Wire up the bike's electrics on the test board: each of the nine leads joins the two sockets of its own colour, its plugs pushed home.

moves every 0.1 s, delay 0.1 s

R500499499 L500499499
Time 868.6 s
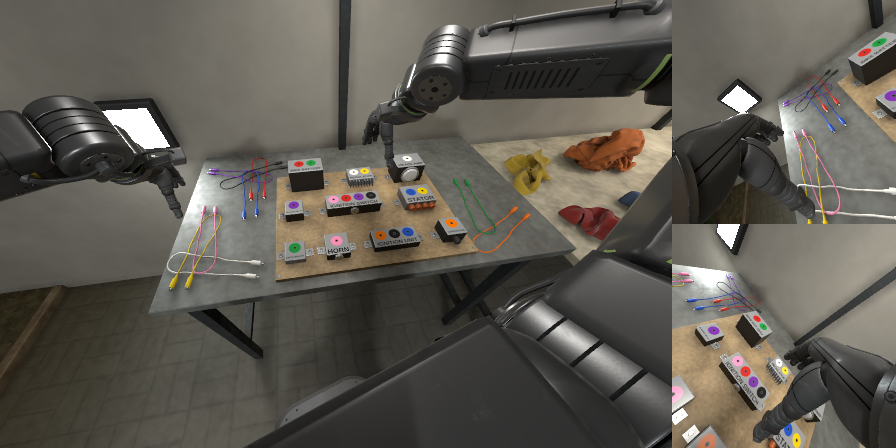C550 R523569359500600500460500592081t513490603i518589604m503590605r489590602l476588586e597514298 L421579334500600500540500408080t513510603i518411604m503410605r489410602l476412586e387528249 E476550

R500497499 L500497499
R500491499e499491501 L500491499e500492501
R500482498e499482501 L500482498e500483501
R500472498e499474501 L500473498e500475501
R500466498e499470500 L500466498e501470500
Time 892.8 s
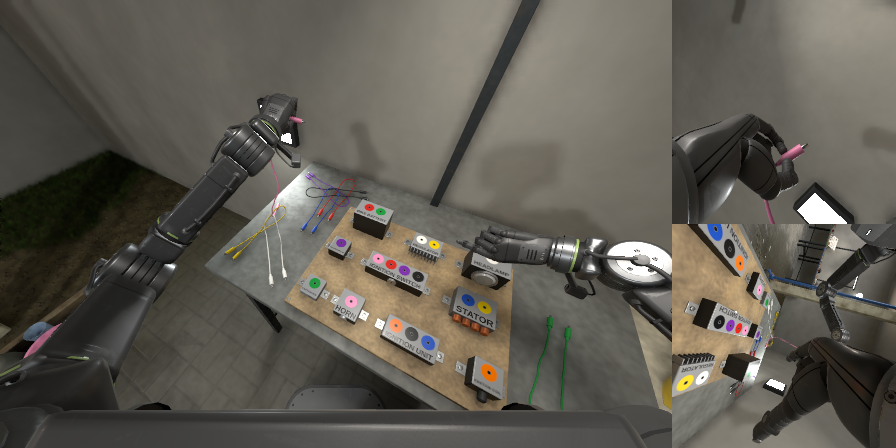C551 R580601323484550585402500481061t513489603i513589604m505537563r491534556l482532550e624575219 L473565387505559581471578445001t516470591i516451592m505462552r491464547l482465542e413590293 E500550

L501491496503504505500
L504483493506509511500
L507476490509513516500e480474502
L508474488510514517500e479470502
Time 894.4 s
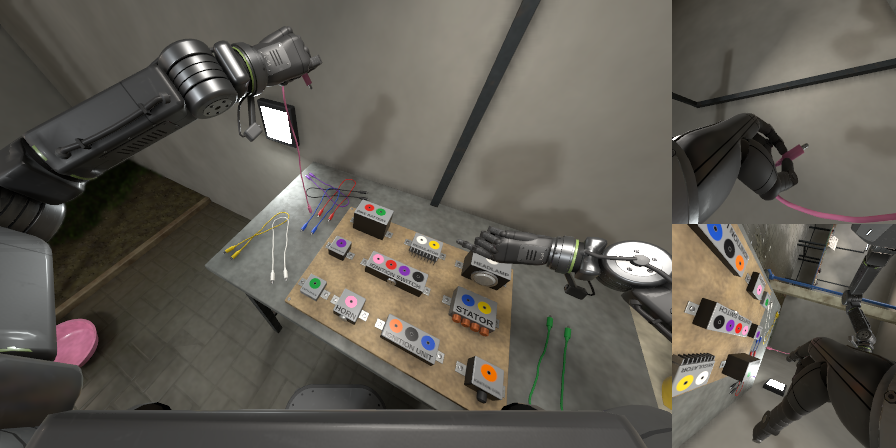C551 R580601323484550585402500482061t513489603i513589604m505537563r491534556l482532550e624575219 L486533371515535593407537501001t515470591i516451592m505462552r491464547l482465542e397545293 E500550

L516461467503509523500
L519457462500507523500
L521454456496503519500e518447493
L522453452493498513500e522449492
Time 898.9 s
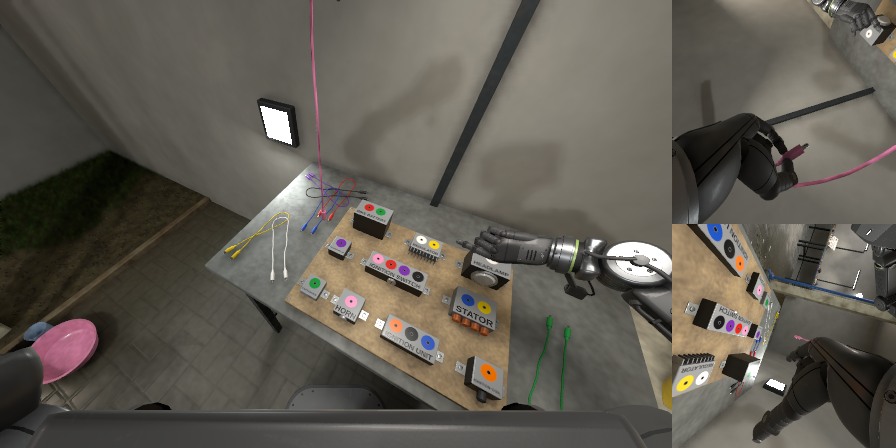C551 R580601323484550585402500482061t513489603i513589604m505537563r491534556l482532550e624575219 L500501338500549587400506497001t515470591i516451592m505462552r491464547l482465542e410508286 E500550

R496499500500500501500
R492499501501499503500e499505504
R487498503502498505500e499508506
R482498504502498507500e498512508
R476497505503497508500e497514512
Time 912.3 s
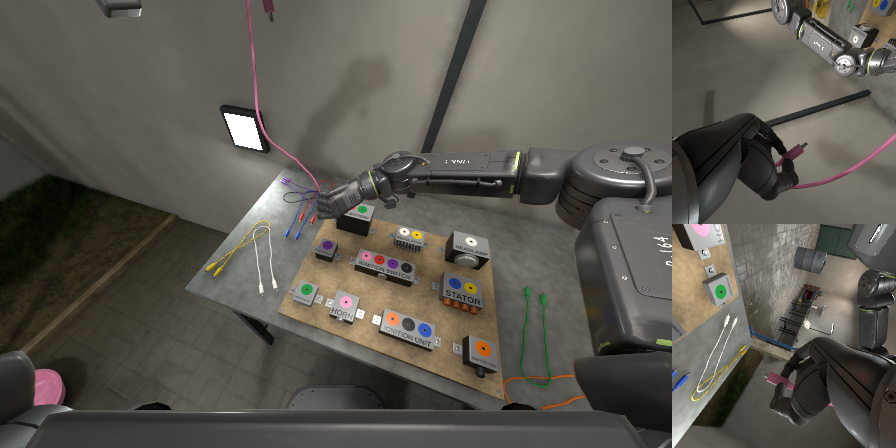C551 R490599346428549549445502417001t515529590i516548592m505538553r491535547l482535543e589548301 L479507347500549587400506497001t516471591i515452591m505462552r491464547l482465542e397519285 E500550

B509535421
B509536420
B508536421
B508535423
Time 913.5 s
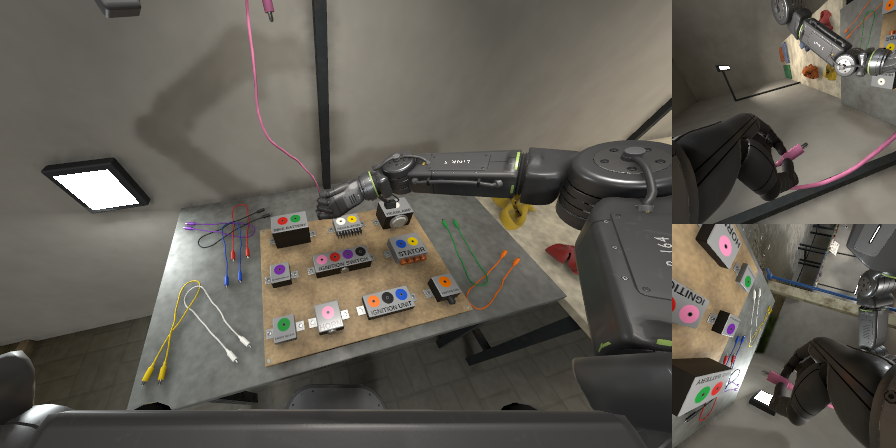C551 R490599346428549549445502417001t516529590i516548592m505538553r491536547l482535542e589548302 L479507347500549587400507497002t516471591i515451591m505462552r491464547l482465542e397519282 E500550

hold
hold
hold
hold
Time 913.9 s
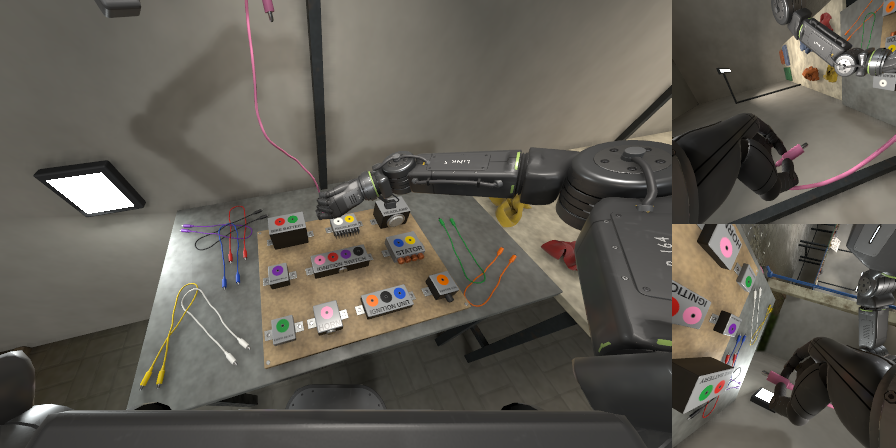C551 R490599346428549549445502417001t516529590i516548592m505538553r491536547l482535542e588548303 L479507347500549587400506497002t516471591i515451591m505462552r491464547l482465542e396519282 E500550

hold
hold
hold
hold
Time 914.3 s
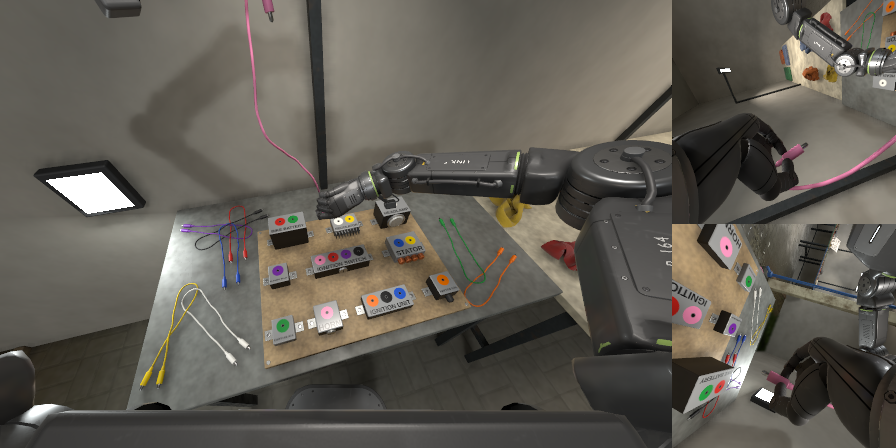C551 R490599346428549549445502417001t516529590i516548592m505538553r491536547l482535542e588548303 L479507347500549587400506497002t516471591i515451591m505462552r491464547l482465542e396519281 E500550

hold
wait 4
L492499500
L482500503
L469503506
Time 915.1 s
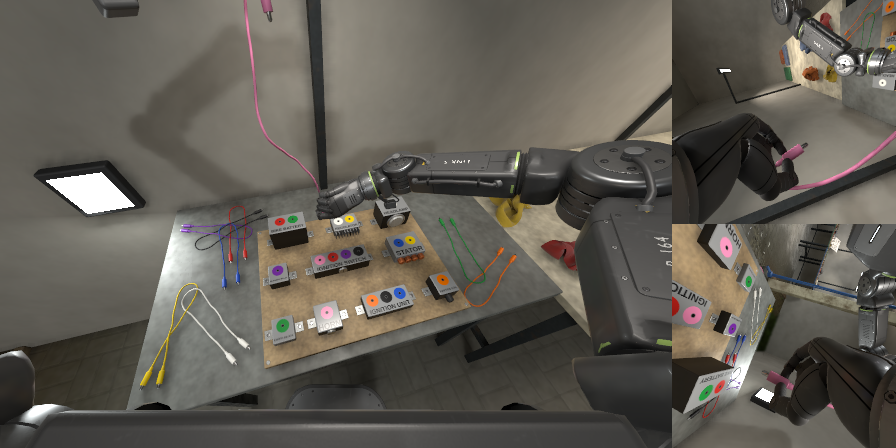C551 R490599346428549549445502417001t516529590i516548592m505538553r491536547l482535542e588548303 L477507348500549587400506497002t516471591i515451591m505462552r491464547l482465542e395520281 E500550

L460509509500501500500
L458524508500503500500
R501499499 L463540506500504500500
R507496500500502501500 L477554500500505500500e475533482
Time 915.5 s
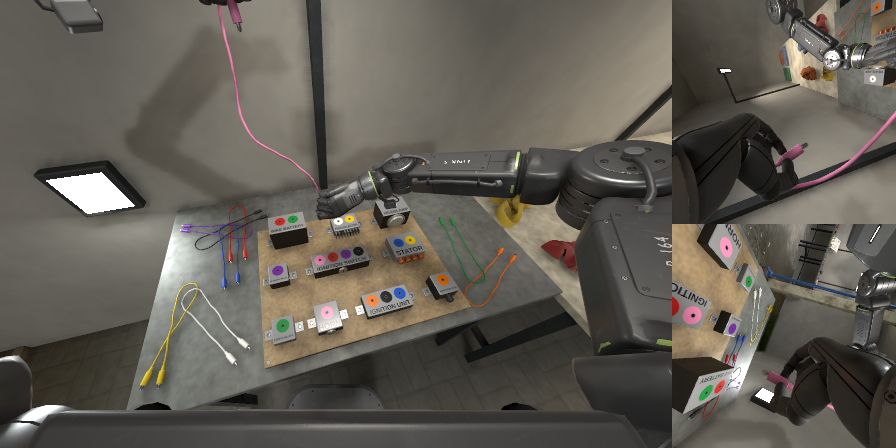C551 R490599346428549549445502417001t516529590i516548592m505538553r491536547l482535542e588548303 L464514351503549587400507499002t516471591i515451591m505462552r491464547l482465542e388528277 E500550

R515493501500505502500 L493561495500505500500e480530484
R529492502501509503500 L507565491500505500500t499492496i502507497e485527488
R542494504501511504500 L515566489500505501500t499490495i502509496e490524493
R555497507501513505500 L520565488500504501500t500488493i502510494e493523497
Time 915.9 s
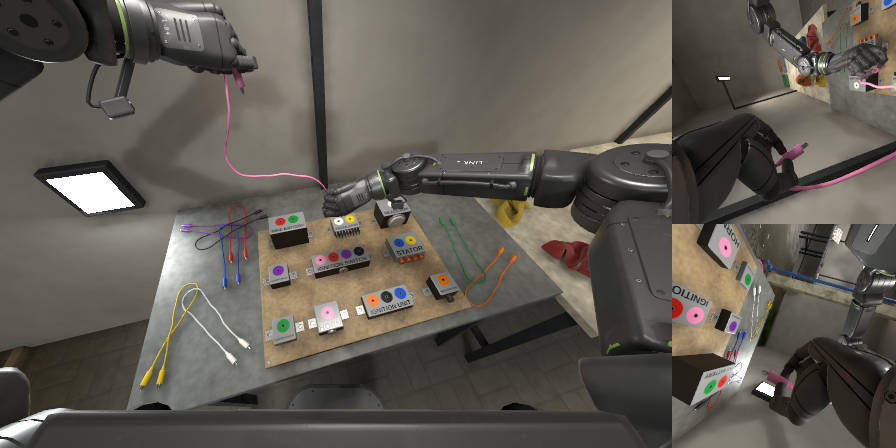C551 R498597347431547555438501421001t516529590i516548592m505538553r491536547l482535542e596548298 L464534349508548587400507505001t515471591i516451592m505462552r491464547l482465542e382538272 E500550

R563501508501513506500 L521565488500504500500t501487493i502512493e497520500
R568503509501514506500 L523564488499504500500t501486492i502514491
R569505509501514505500 L523565487499505500500t502484491i504515490
R569507509502514505500t502511495i502489493 L523564487500505500500t502485491i503514490
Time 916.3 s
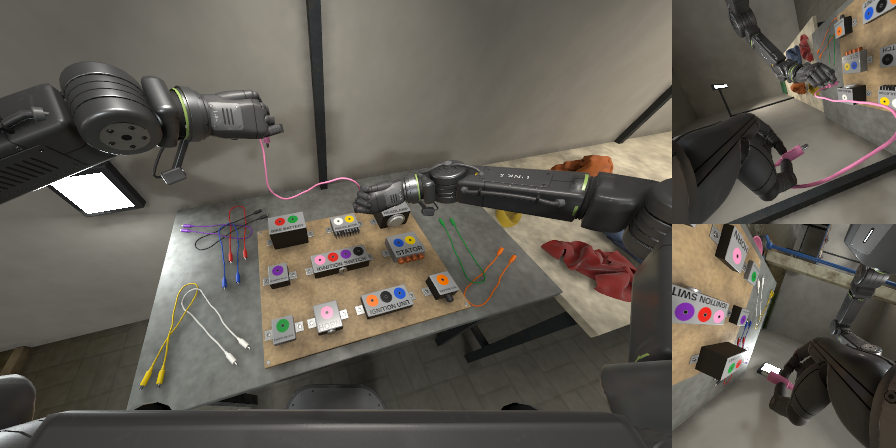C551 R519598351437542566427497432001t516529590i516548592m505538553r491536547l482535542e609552287 L471556346511548587401506509001t514470591i515451592m505462552r491464547l482465542e381545272 E500550

R567510509502514505500t502512494i502487491 L523564487500504500500t502487492i503513492
R561514508502514505500i503488492 L523564488500504500500t501492495i502508495
R552516507502513504500t501514494i503487492 L523564488500504500500t500492496
R537518505502511503500 L522564488500504500500
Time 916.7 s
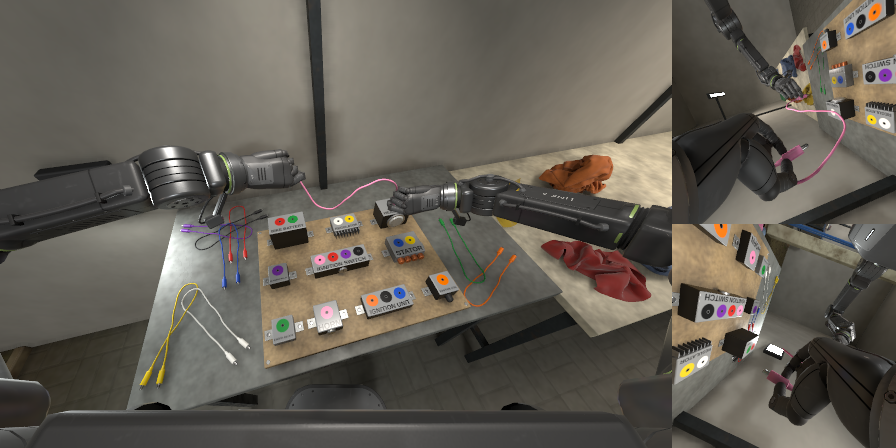C551 R540602355446537576417494444001t516529590i515547591m505538553r491536547l482535542e617557276 L478577343515548586401506514001t514471590i516451592m505462552r491464547l482465542e382555276 E500550

R523518502501508502500 L520565488500504500500
R511513500501505501500 L519565489500504500500
L517566490500504500500
R500501499 L515566491500504500500
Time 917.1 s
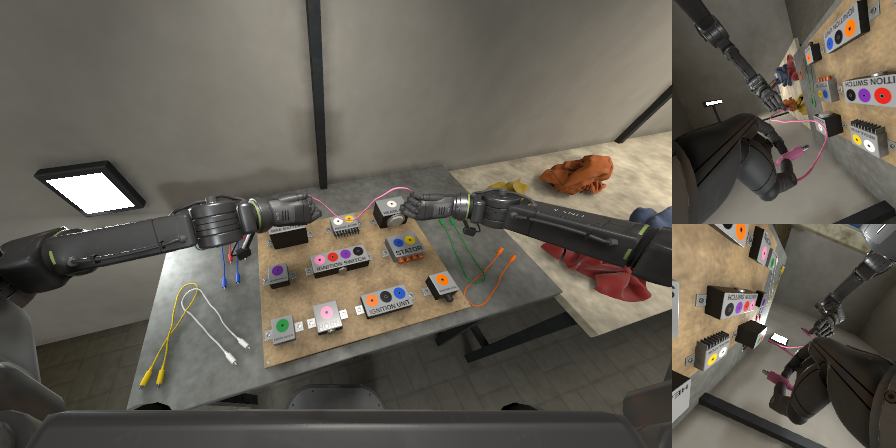C551 R546607355451535580414493450001t516529591i515548592m505538553r491536547l482535542e619561273 L485599339519549585402507518001t514471590i516451592m505462552r491464547l482465542e386570278 E500550

L512566492
L509562493500503500500t501492496
L506554495
L503544496t501490495i501509495
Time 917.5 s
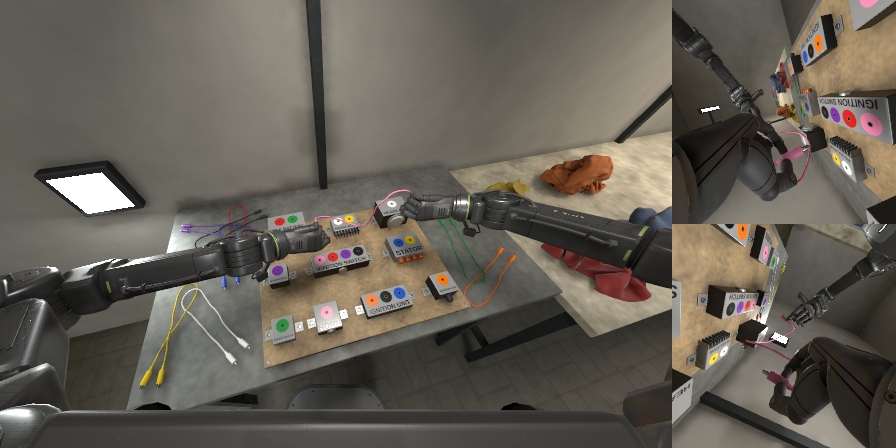C551 R546607355451535580414493450001t516529591i515548592m505538553r491536547l482535542e619561273 L489620338522548585403507522001t514471591i516451592m505462552r491464547l482465542e390584276 E500550

L501535497t501492496i501508496
L500525498
L500518498
L499511499
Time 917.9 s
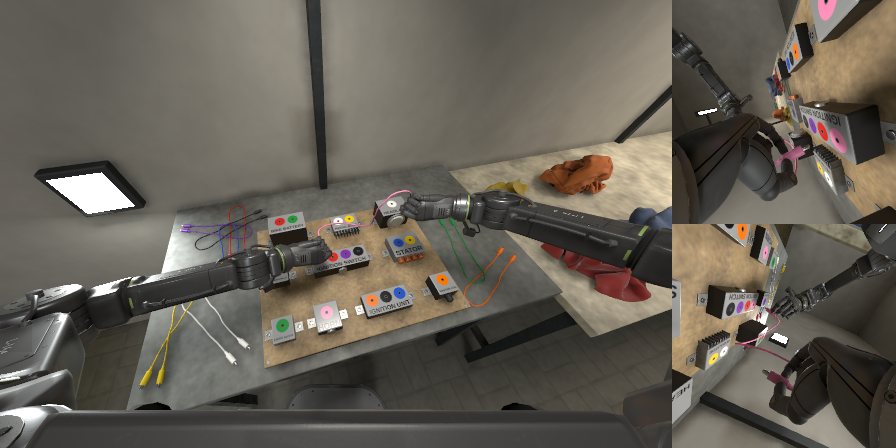C551 R546607355451535580414493450001t516529591i515548592m505538553r491536547l482535542e619561273 L489630337523549584403507522001t514470591i517451592m505462552r491464547l482465542e392590274 E500550

hold
hold
hold
L500499499
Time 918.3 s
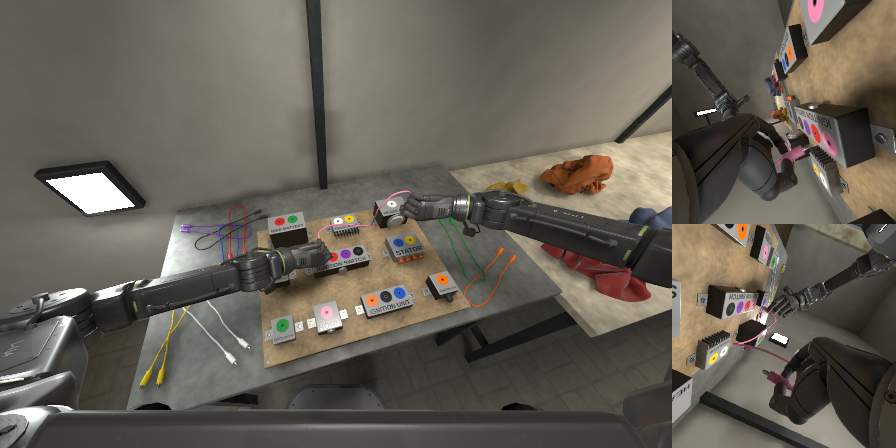C551 R546607355451535580414493450001t516529591i515548592m505538553r491536547l482535542e619561273 L489631337523549584403507522001t515471591i517451592m505462552r491464547l482465542e393591273 E500550

hold
hold
hold
hold
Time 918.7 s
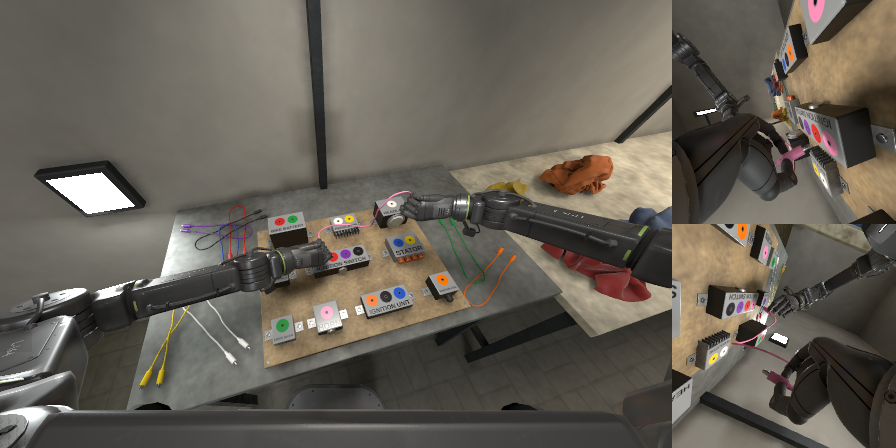C551 R546607355451535580414493450001t516529591i515548592m505538553r491536547l482535542e619561273 L489631337522549584403507522001t515471591i517451592m505462552r491464547l482465542e393591273 E500550

hold
hold
hold
hold
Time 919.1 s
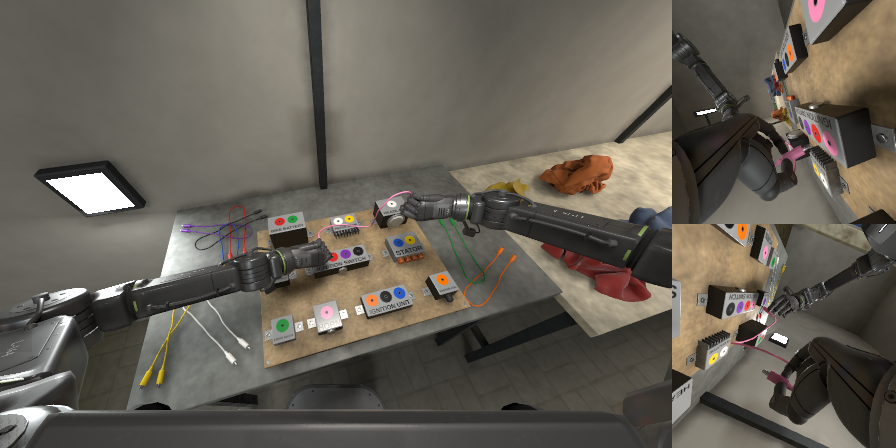C551 R546607355451535580414493450001t516529591i515548592m505538553r491536547l482535542e619561273 L489631337522549584403507522001t515471591i517451592m505462552r491464547l482465542e393591273 E500550

hold
hold
hold
hold
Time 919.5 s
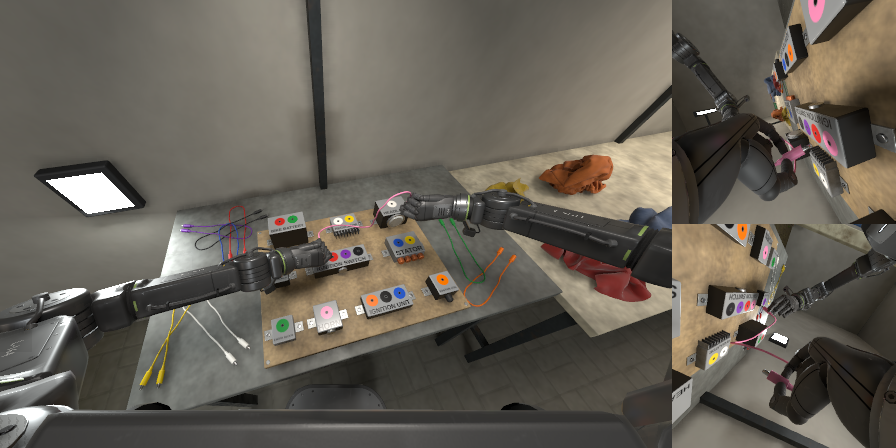C551 R546607355451535580414493450001t516529591i515548592m505538553r491536547l482535542e619561273 L489631337522549584403507522001t515471591i517451592m505462552r491464547l482465542e393591273 E500550

Rt500513493i503486491 L500503501503498497500t502492496i500508495
L500508504505495493500
L499512504507492490500
L498514503508492489500t502491496
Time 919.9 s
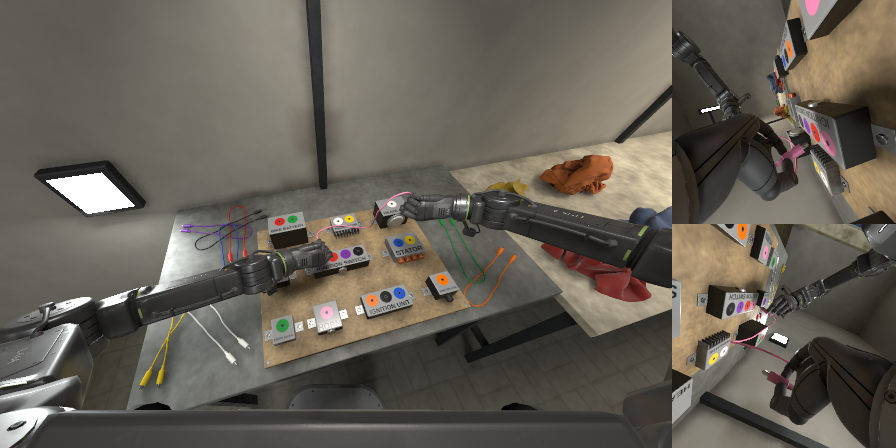C551 R546607355451535580414493450001t515529591i515548592m505538553r491536547l482535542e619561273 L489633339522544587402512518001t515471591i515451592m505462552r491464547l482465542e395598268 E500550

L497513501506493492500t502489494i502509494
L498510500t502488493i503511493
L498506499t501489494i502510494
Lt500492496i501507496
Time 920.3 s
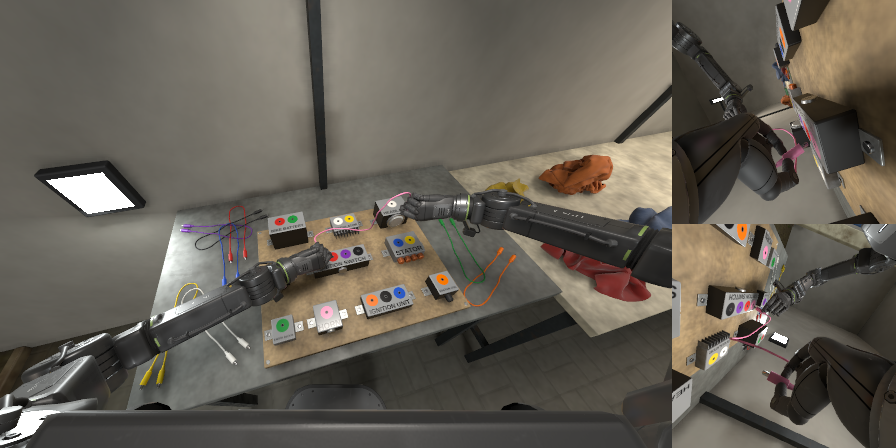C551 R546607356451535580414493450001t515529591i516548592m505538553r491536547l482535542e619561273 L489636340519538590403518513001t516471591i515452592m505462552r491464547l482465542e399608260 E500550

hold
hold
L500499499
hold
hold
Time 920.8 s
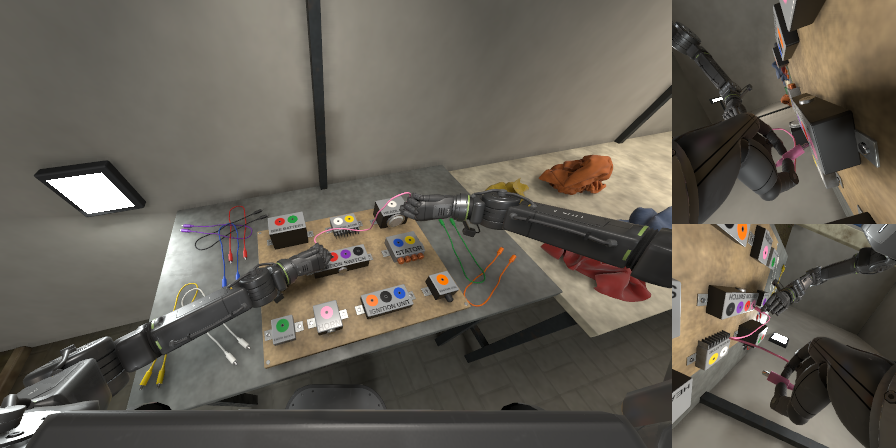C551 R546607356451535580414493450001t515529591i516548592m505538553r491536547l482535542e619561273 L489637339519538591402518513001t516471591i515452592m505462552r491464547l482465542e399608259 E500550

hold
L499499500
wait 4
L500498497502501505500
L500497495503502511500
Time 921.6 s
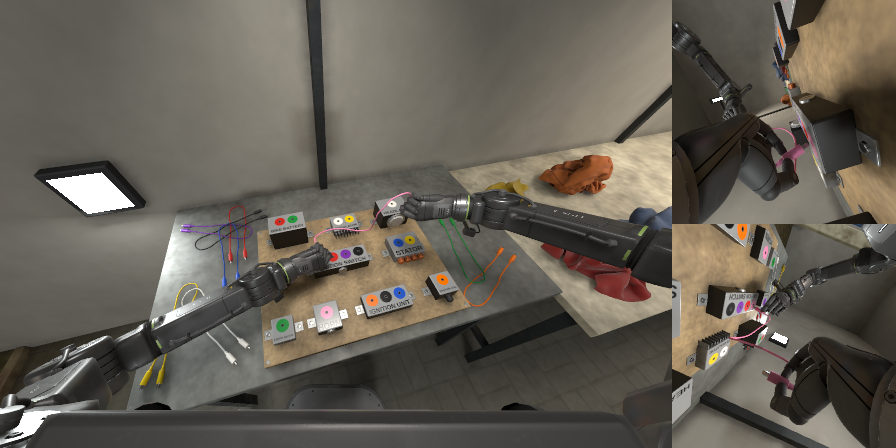C551 R546607356451535580414493450001t515529591i516548592m505538553r491536547l482535542e619561273 L489637340519538591402518513001t516471591i515452592m505462552r491464547l482465542e399608260 E500550

L500498494504503515500
L499500494504503515500
L499501496503503511500t500491495
L499501497t500492496
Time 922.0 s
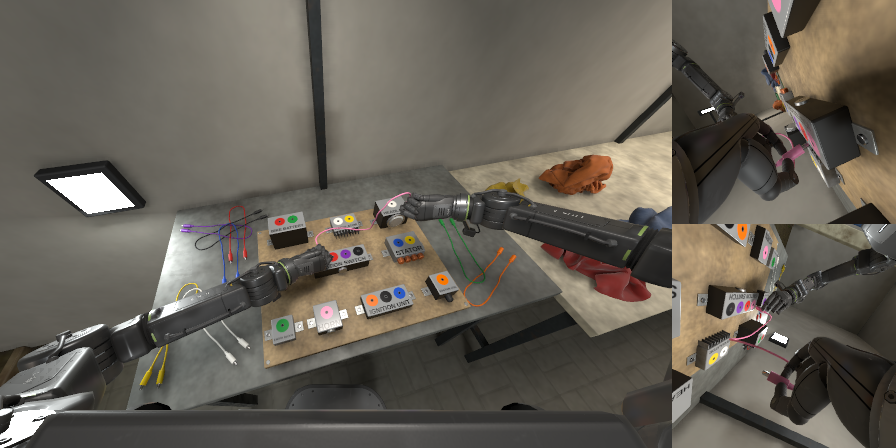C551 R546607356451535580414493450001t515529591i516548592m505538553r491536547l482535542e619561273 L489636338516536592401502517001t516471591i515452592m505462552r491464547l482465542e397603265 E500550

hold
L500500499
hold
hold
hold
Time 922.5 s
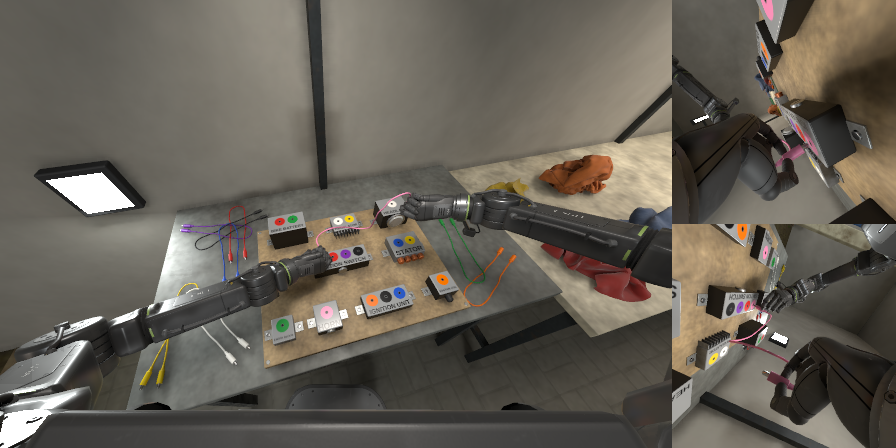C551 R546607356451535580414493450001t515529591i516548592m505538553r491536547l482535542e619561273 L489637338516536592402498518001t516471591i515452592m505462552r491464547l482465542e397602266 E500550

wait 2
L499500498
L499501498
L499502498
L499504499
L499504498
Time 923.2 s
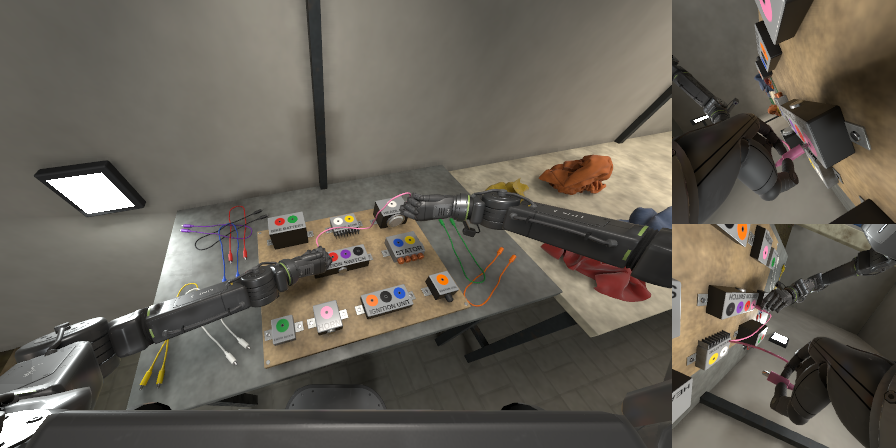C551 R546607356451535580414493450001t515529591i516548592m505538553r491536547l482535542e619561273 L489637338516536592402498518001t516471591i515452592m505462552r491464547l482465542e397602265 E500550

L499504496
L499505496
L499506497t501490495i502509495
Lt501488494i502510494
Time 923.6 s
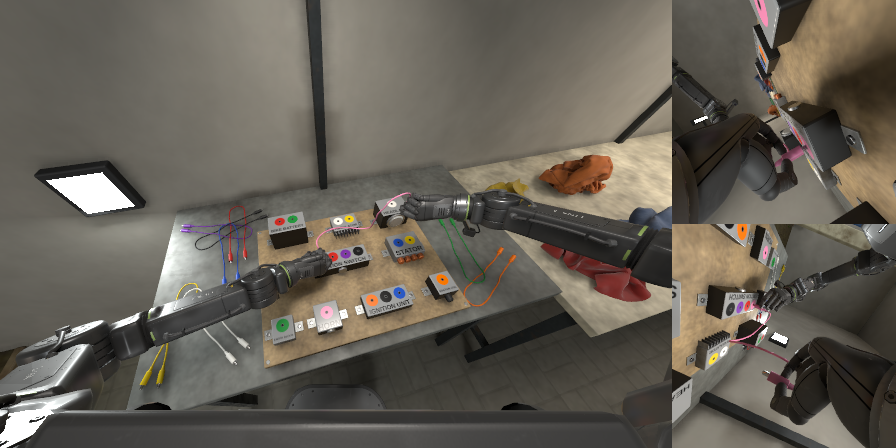C551 R546607356451535580414493450001t515529591i516548592m505538553r491536547l482535542e619561273 L489639337516536592402498518001t514471591i515451592m505462552r491464547l482465542e397603264 E500550

Lt502487493i502512493
Lt503485492i503513492
Lt504484490i503515490
Lt504484490i501516489
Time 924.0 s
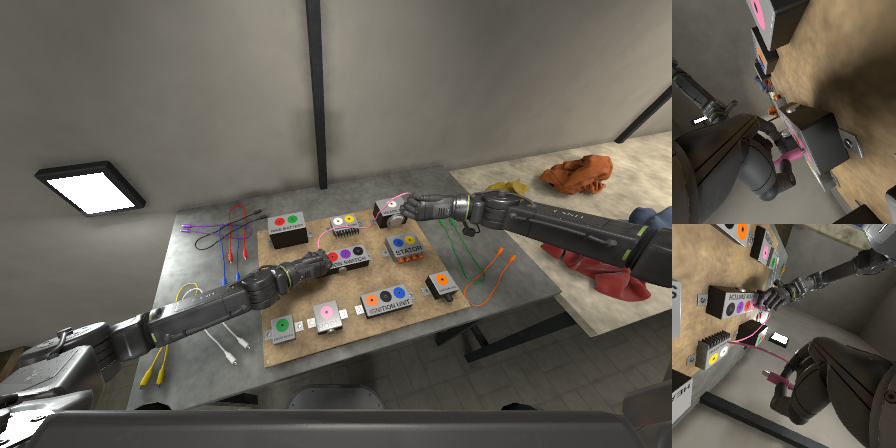C551 R546607356451535580414493450001t515529591i516548592m505538553r491536547l482535542e618561273 L488639337516536592402498518001t512470591i516451592m505462552r491464547l482465542e397604264 E500550

hold
hold
hold
L500501499
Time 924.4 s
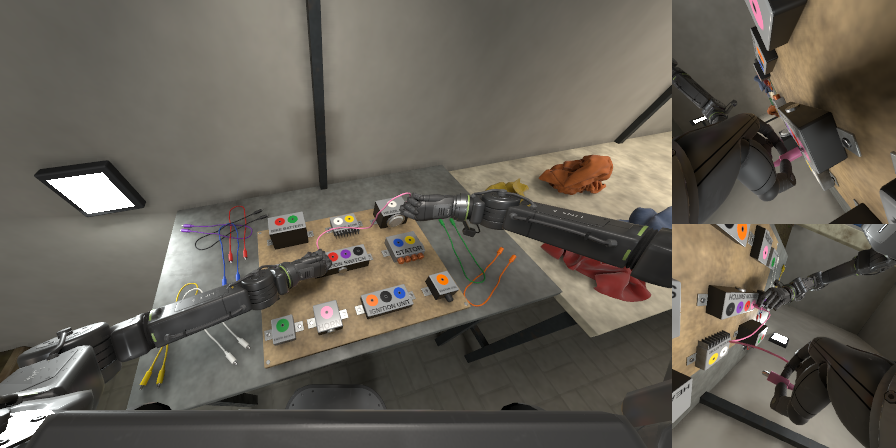C551 R546607356451535580414493450001t515529591i516548592m505538553r491536547l482535542e619561273 L488639337516536592402498518001t513470591i516451592m505462552r491464547l482465542e397604264 E500550

hold
hold
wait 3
Lt506477483i505521483m500501501
L499502499t507475481i506523481
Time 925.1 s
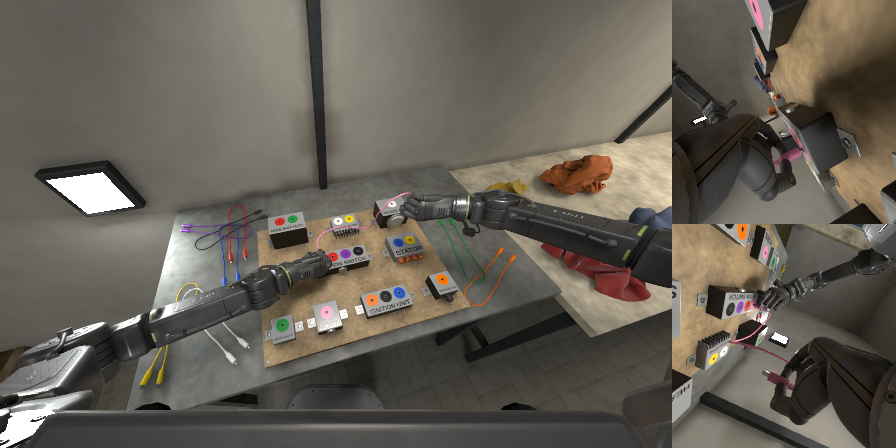C551 R546607356451535580414493450001t515529591i516548592m505538553r491536547l482535542e619561273 L489639337516536592402498518001t513470591i515451592m505462552r491464547l482465542e397604264 E500550

L499503499t507474480i506524480
L499505499
L499506499
L498507499
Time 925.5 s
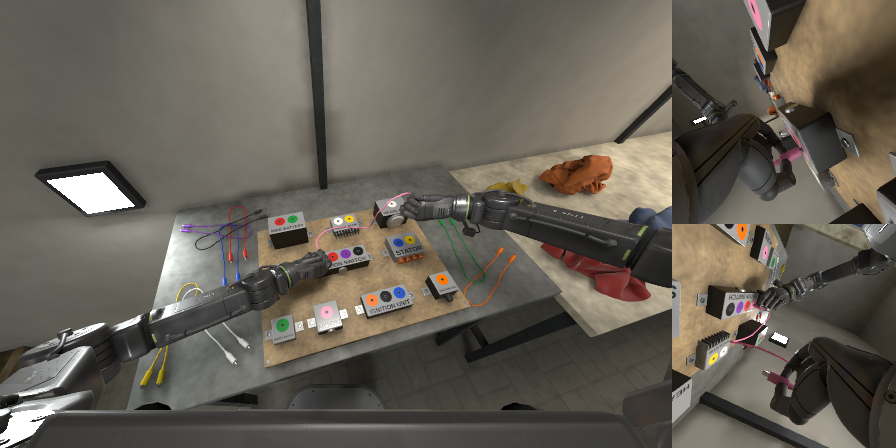C551 R546607356451535580414493450001t515529591i516548592m505538553r491536547l482535542e619561273 L488640337516536592402498518000t513470591i515451592m505463553r491464547l482465542e397604264 E500550

L498507500
hold
hold
hold
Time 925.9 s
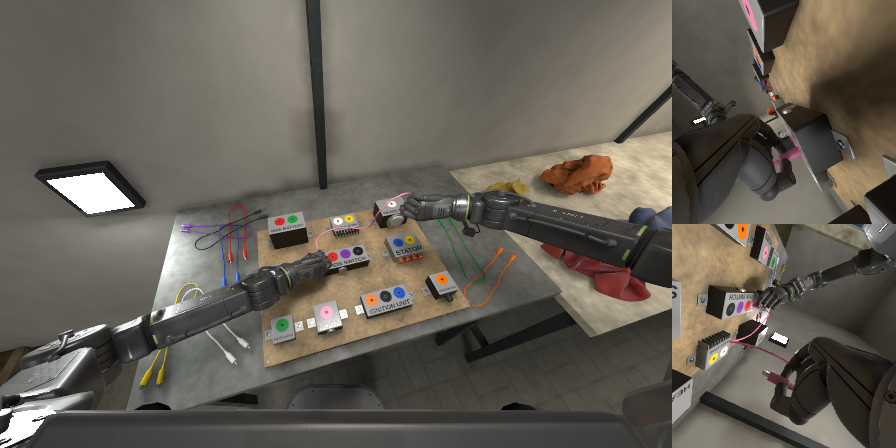C551 R546607356451535580414493450001t515529591i516548592m505538553r491536547l482535542e618561273 L488641337516536592402498518000t513469591i515451592m505463553r491464547l482465542e397604264 E500550

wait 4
L499501499t506478484i505522483m500499499
L499499499t505482488i504518487r500499499
L499498499t505486492i503514491
L499496499t504490494i502511493
L499495499t504491496i501509495
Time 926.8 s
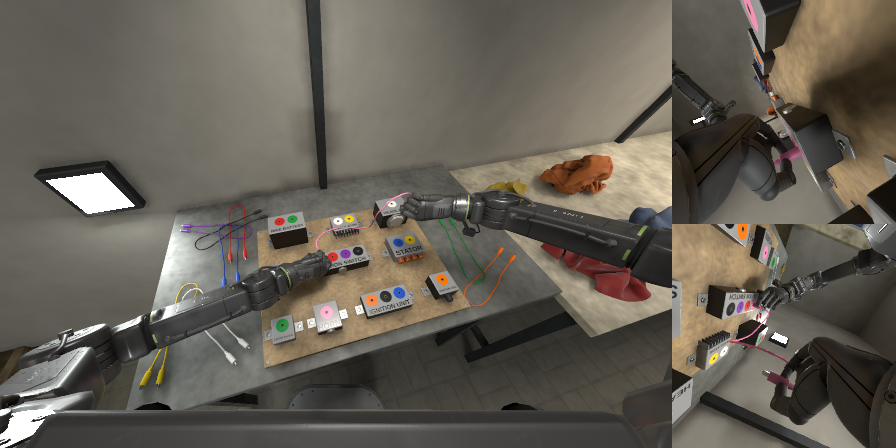C551 R546607356451535580414493450001t515529591i516548592m505538553r491536547l482535542e618561273 L488641337516536592402498518001t514470591i515451592m505462552r491463546l482465542e397604263 E500550

L499494499t503493497i501508496
Lt502494497i501507497
Li501506497
Lt500495497i501505497r500501500
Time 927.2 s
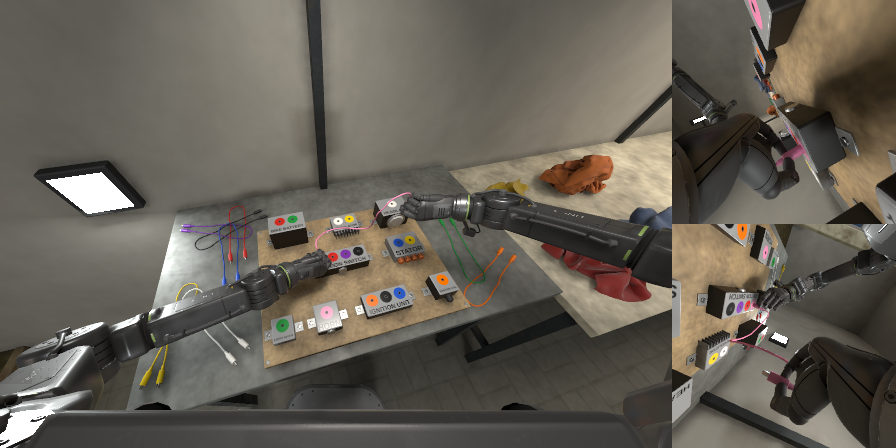C551 R546607355451535580414493450001t515529591i516548592m505538553r491536547l482535542e619561273 L488639337516536592402498518001t517470591i515451592m505462552r491463546l482465542e397603264 E500550

L500498498m500501501r500501501l500500501
Ll500501501
Lt499496498i501504498m500501502r500500501
Lr500500501l501501501
Lt498496498
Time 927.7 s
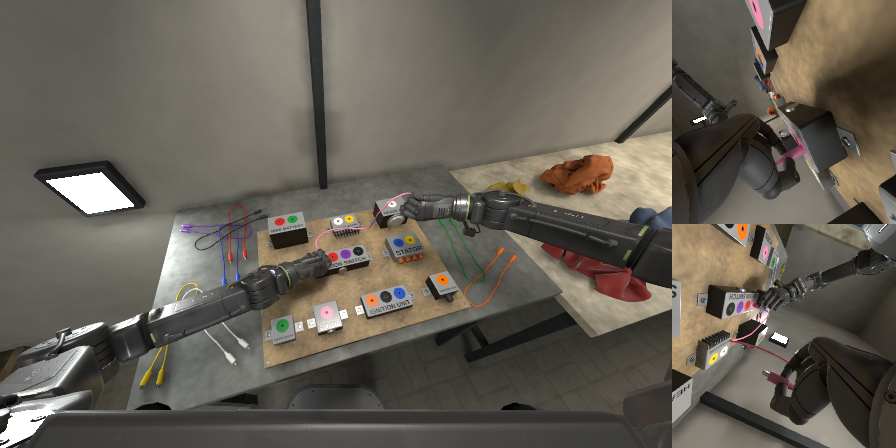C551 R546607355451535580414493450001t515529591i516548592m505538553r491536547l482535542e619561273 L488639337516536592402498518001t517471591i515451592m505463554r491464548l481466543e397603264 E500550

Lm500500501
Ll500500501
R495499495 L499499499t500498499i500502499
R490498489499501500500 L499500499t501500500i500499500m500500499l500500499
